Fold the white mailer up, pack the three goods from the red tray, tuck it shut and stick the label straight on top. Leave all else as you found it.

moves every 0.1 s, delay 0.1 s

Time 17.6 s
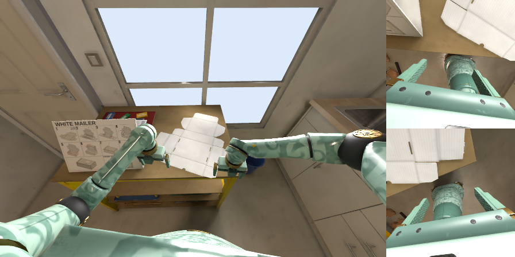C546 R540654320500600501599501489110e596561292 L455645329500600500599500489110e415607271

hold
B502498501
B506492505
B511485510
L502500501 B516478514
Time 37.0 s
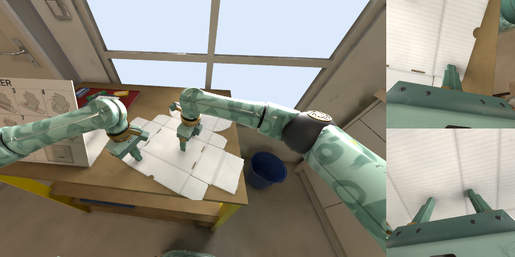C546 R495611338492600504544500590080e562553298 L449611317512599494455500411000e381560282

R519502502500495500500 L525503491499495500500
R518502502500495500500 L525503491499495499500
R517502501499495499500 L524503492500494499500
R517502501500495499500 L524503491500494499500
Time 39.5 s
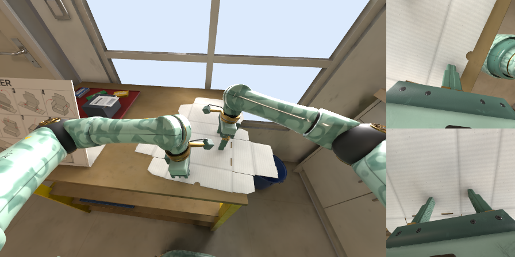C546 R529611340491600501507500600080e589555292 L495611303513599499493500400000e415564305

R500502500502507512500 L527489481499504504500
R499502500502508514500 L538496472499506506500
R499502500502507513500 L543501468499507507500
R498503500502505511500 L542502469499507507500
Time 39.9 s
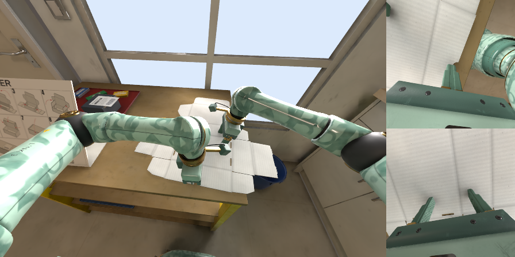C546 R529611340476597504515500599080e595559288 L505608295508600497487498401000e430560309

R498503499501503507500 L530505477500505505500
L518508486500503503500
L507510495e510511496
L502509498
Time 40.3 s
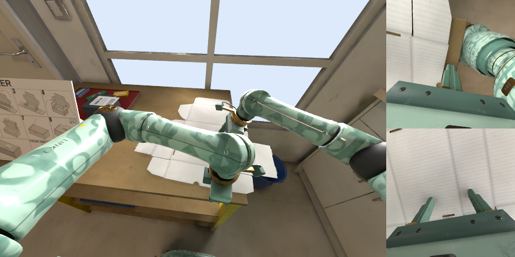C546 R529610340466594507519500598080e599562285 L518610285499600497480497402000e450558310

L500505500
hold
R498503500500501500500
hold
R498504499
R498508499 L499501502
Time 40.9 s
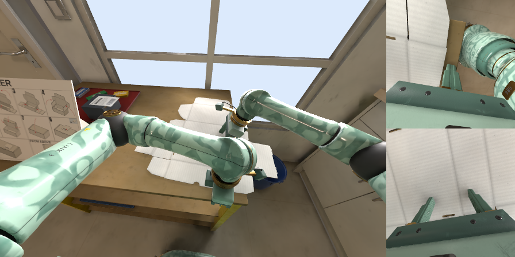C546 R529610340466594507519499598080e599562285 L519612285499600497480496402000e451560309

R499511498 L499500503
R499512498 L499500507
L500500509
L501500507
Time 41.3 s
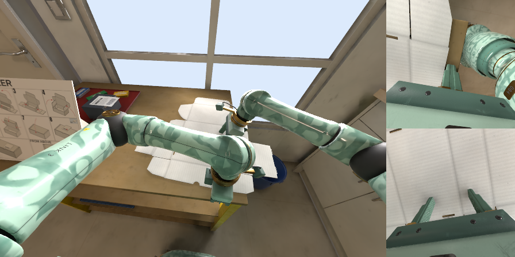C546 R529610340466594507519499598080e599562285 L519613287499600496480496402000e450561309

hold
hold
L501500505
L502499507500500499500
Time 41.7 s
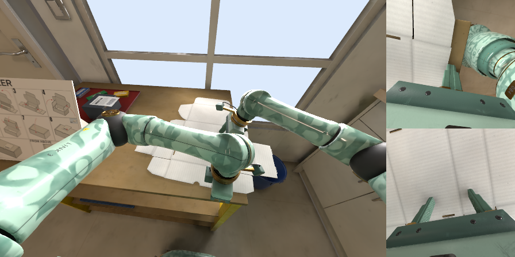C546 R529610341465594507519499598080e599562285 L519612288499600496480496402000e450561310

L502496507502500495500
L502493507504500490500
L502491508507500487500
L501490509511500487500
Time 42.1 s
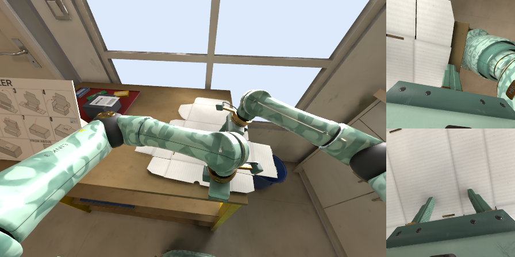C546 R529610341466594507519499598080e599562285 L519611288508600497479499402000e447562310

L501489509514500487500
L502488510516501487500
L502487512517501488500e489506498
L503486515516501491500
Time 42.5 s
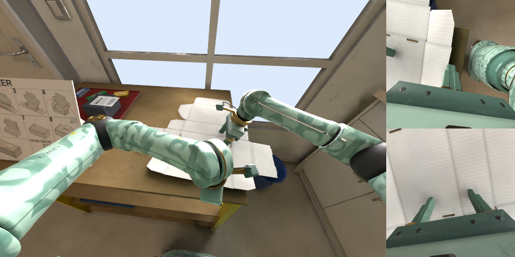C546 R529610341466594507519499598080e599562285 L520606289526595515479521404000e440565309

L504486521511500495500
L505488522505500498500
L503492514
L501496505
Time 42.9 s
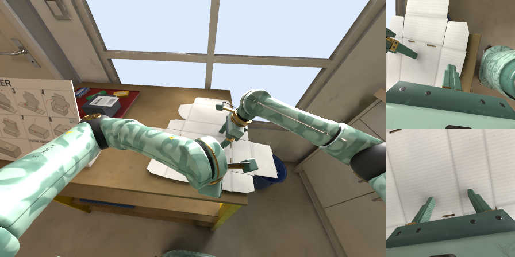C546 R529610340465594507519499598080e599562285 L521601296532591527481534408000e438564309

hold
L500500500
L500502499499500501500
L498507492493499507500
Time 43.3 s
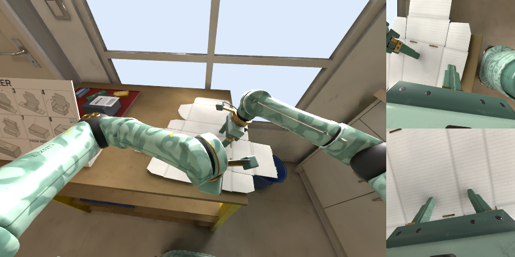C546 R529610340466594507519499598080e599562285 L521600297532591527481534408000e438563309

L497514484485498515500
L496519477479497521500
L495521474478497523500
L496517483485498515500
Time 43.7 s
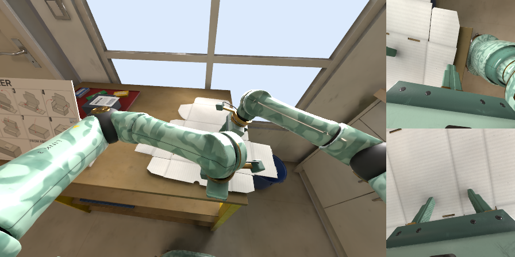C546 R529610340466594507519499598080e599562285 L520607289509599506479508403000e445559310

L498513493494499506500e507509497
L499511499e501512497
L501508500
L501504501
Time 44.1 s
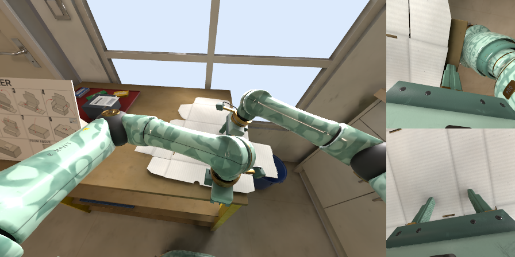C546 R529610340466594507519499598080e599562285 L519612286500600497480497402000e450560309

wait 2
R499513498 L501502502
L502502503
L502501507
L503501510
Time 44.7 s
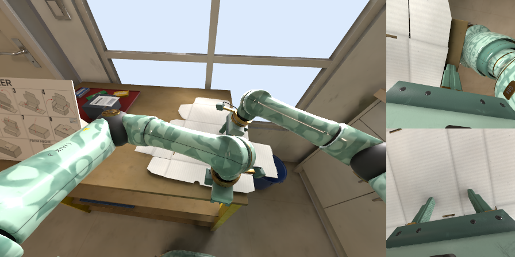C546 R529610341466594507519499598080e599562285 L519612286499600496480496402000e451561310

L502501508
hold
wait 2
L502501506501501499500
L502498506502500495500
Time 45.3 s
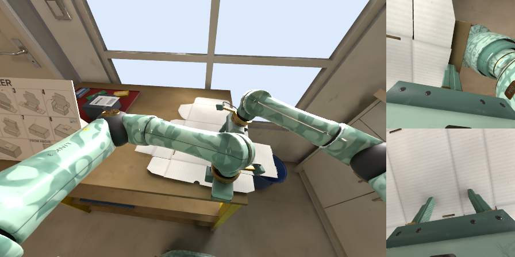C546 R529610341465594507519499598080e599562285 L519612288499600496480496402000e450561310

L502495506503500490500
L501492507507500487500
L501491507511500487500
L501489508514500487500
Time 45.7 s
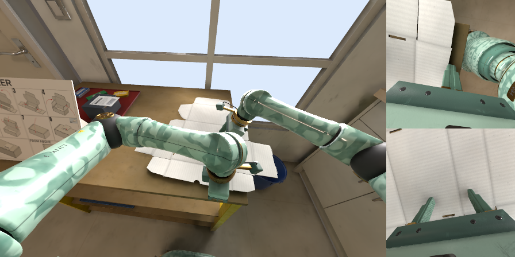C546 R529610341465594507519499598080e599562285 L520610288511599499479502402000e445563309

R500513498 L501488509515501487500
L501487511516501489500e489506498
L502487514516501491500e492503499
L503486519511501495500e494497501
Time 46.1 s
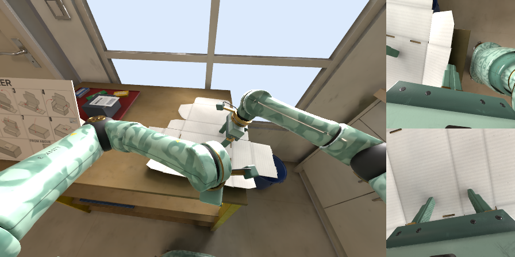C546 R529610341465593508520499598080e599562285 L520606290528594518480524405000e439566309

L504486523505500498500
L503492520
hold
hold
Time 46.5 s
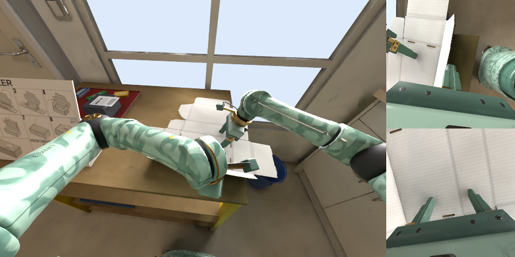C546 R529610341465593508520499598080e599562285 L521600296532591526481534408000e438564310

hold
L498500516
L493498529
L483499536
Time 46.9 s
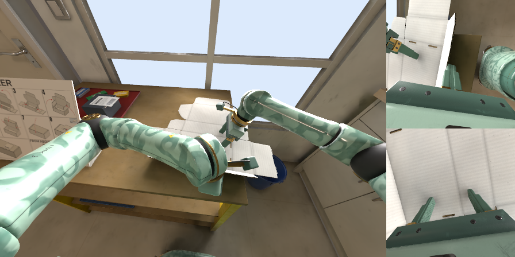C546 R529610341465593508520499598080e599562285 L521600298532591527481534408000e437564310

L473501536
L469504538
L471509538
L483515533
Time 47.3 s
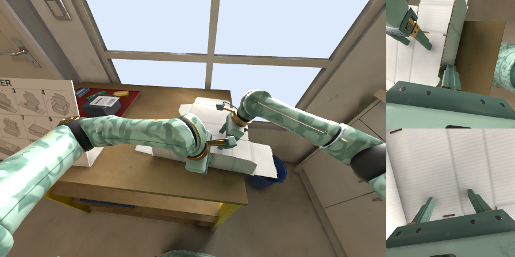C546 R529610341465593508520499598080e599562285 L512601311533591526480533408000e424565307

L494518525
L499514516
L498509511
L496500502
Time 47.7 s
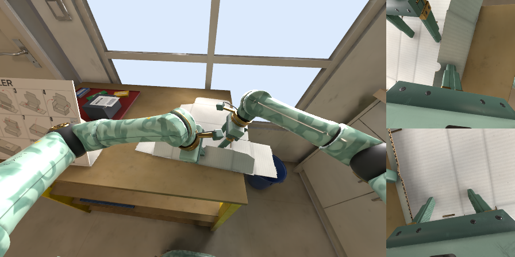C546 R529610341465593508520499598079e599562286 L509605320534591526480534408000e419568306

L493488491
L483481476499499502500e489486502
L472480466497499503500
L458484470491499508500
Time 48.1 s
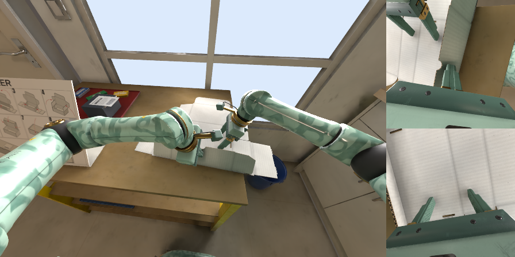C546 R529610340465593508520499598079e599562285 L505600314532591526481533408000e417565305

L448488479485498511500
L444497488483499509500
L445506493484500504500
L452510495486500501500
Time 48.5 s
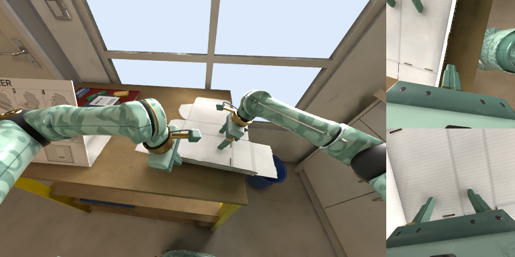C546 R529610340465593508520499598079e599562285 L486596305522597511480515403000e402555302

L462508497490500500500
L478505499494500501500
hold
L499501501
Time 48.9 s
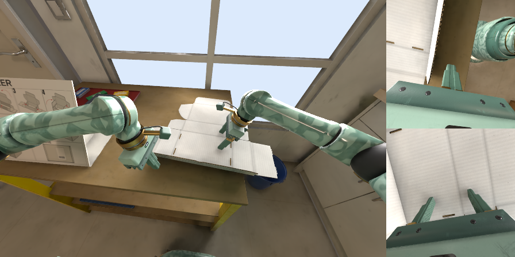C546 R529610341465593508520499598079e600562285 L470599303521598496480501402000e388555292

L500500501500500500500
hold
hold
hold
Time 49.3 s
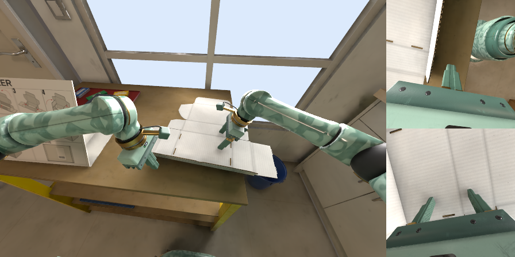C546 R529610341465593508520499598079e599562285 L469599303521598496480500402000e387555291

hold
hold
L501501502
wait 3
L492514505
L486527511500501501500e492517487
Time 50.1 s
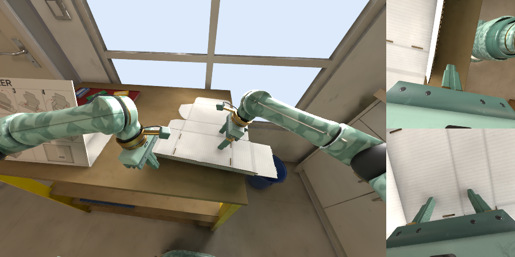C546 R529610341465593508520499598079e599562285 L470599303521598496480500402000e388555292

L492523522
L503511532
L505504536
L503501535
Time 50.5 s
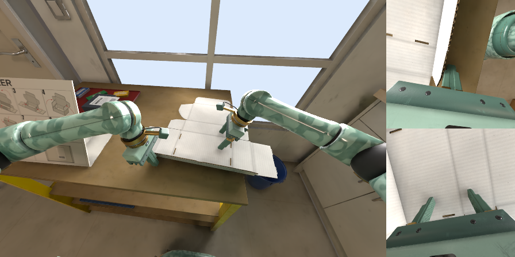C546 R529610340465593508520499598079e599562285 L467607312520598495479500402000e388560290

L507500534
L516500531
L527500524
L535501516
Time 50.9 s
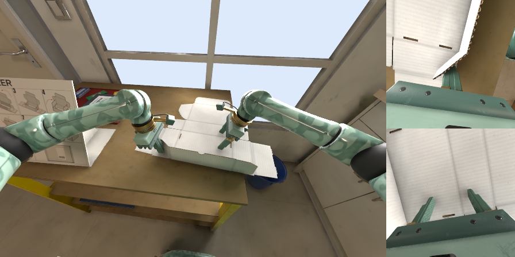C546 R530610341465594508520499598079e599562285 L470607325520598495479499402000e395561296

L535501505
L530501496
L525500488
L520500483
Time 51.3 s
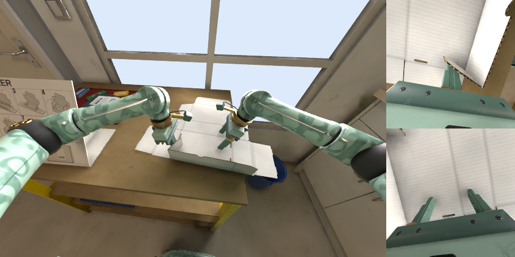C546 R529610341465593508520499598079e599562285 L483608328520598495479500402000e407561302

L513500485
L506500492499498500500
L494497507498491500500
L483493520496481501500
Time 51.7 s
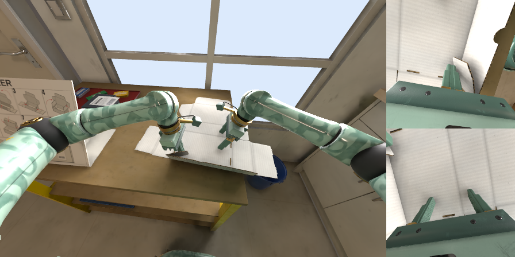C546 R529610341465593508520499598079e599562285 L489607323520598496480500402000e410562304

L472490521493469501500
L468489518492461502500
L471492522495457505500
L477495532498456508500
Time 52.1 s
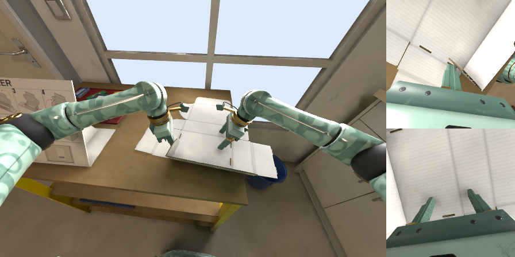C546 R529610341465593508520499598079e599562285 L479604330520598496520491402000e403556302

L482497539499456509500
L484498541500457509500
L486502542500459509500
L488506544499462509500
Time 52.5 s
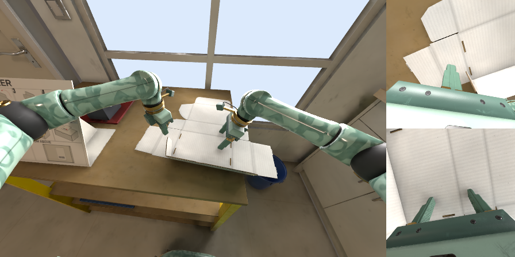C546 R529610341465593508520499598079e599562285 L470602345509600503576495435000e404549304

L492513546498471507500
L496519546498480505500
L498522533498489503500
L500519518499495502500
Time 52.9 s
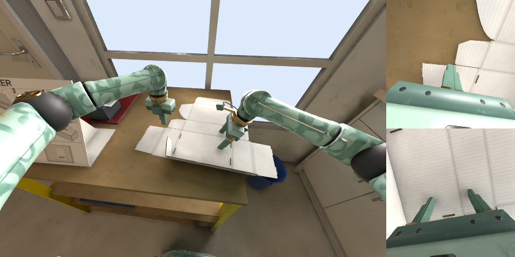C546 R529610340465593508520499598079e599562285 L466607363498600501596503474000e419548310

L500515508501498501500
L501511503
hold
hold
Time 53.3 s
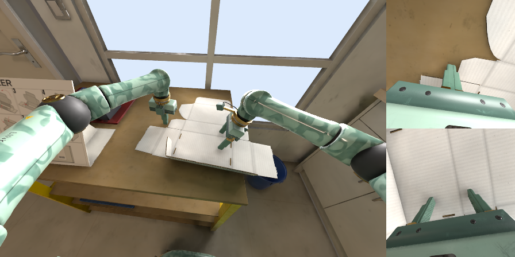C546 R529610341465593508520499598079e599562285 L466612368496600501598504479000e424551311

R498513499 L505504500
R498513500 L510502499
R498513501 L514502499
L512502499
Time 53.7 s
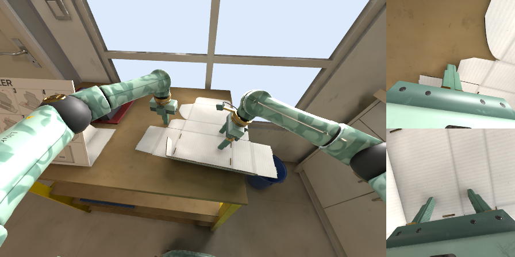C546 R529610341466594508520500598079e599562285 L468612368496600501598504479000e425551311

L509502499
hold
L508502499499501498500
hold
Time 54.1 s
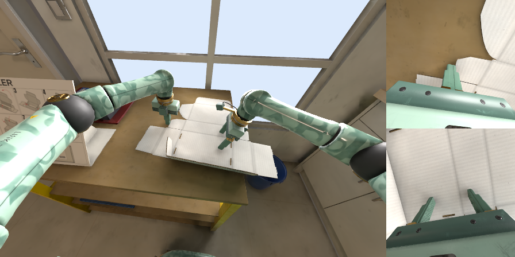C546 R530610341466594507520500598079e599562285 L469612368494600501598506480000e427551312

hold
L506502500
L505501500500501497500
L505498500503501496500
L505495500507501494500
